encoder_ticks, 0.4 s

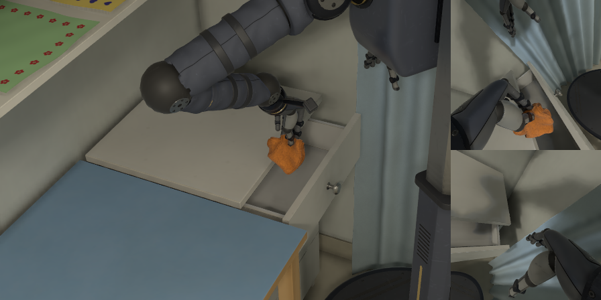R joints -27 8 -40 136 -33 -79 34, 281 -68 930, 0 0 -100, 100 0 0, 96, tips 15 -12 123, 21 106 124, 4 106 125, -13 107 122, -28 104 102. L joints -9 74 -55 132 12 -28 24, 231 206 878, 0 1 -100, -58 81 1, 3, tips 15 -31 124, 22 -48 125, 6 -49 126, -12 -47 122, -28 -49 109. Torso joints 837. Base. Camera -1027 841 1962, 74 -27 -62, -41 -91 -9
1743,2143,1592,3598,1677,1149,2433,96,15,-12,123,21,106,124,4,106,125,-13,107,122,-28,104,102,1944,2893,1427,3554,2188,1735,2316,3,15,-31,124,22,-48,125,6,-49,126,-12,-47,122,-28,-49,109,837,0,0,2048

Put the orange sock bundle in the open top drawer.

1743,2143,1592,3598,1677,1149,2433,96,15,-12,123,21,106,124,4,106,125,-13,107,122,-28,104,102,1946,2823,1403,3456,2174,1773,2283,0,20,-68,108,18,-28,115,5,-37,119,-12,-47,121,-28,-49,109,837,0,0,2048
